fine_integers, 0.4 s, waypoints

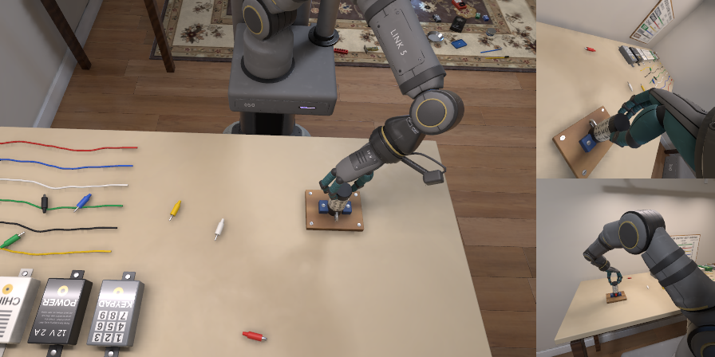R 491 160 106, 1 -1 -100, 26 -97 1, 30, tips 12 17 105, 21 58 105, 5 61 105. Base. Camera 786 17 677, -48 0 -88, -4 100 2
49145,16043,10566,31052,4127,66,2993,1160,1702,10476,2090,5835,10526,522,6074,10533,0,0,0

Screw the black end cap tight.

48819,15988,13437,31150,4020,-7,5780,1256,178,10413,1974,7665,10536,501,7669,10542,35,43,2
